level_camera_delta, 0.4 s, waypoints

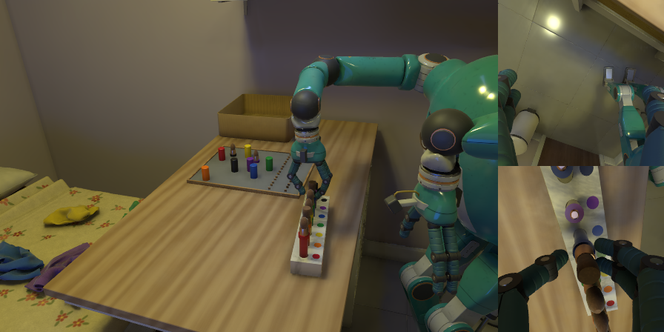R 141 514 894, 7 100 -3, 91 -8 -41, 27, tips 0 -22 145, 12 22 146, -12 22 147. L 290 455 544, 0 100 0, -8 0 100, 126, tips 0 75 145, 12 -74 147, -12 -74 147. Camera 1411, -2 44 90, 100 4 0

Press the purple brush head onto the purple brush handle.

R497417511500499499501t500500500i500500500m500500500 L500501500
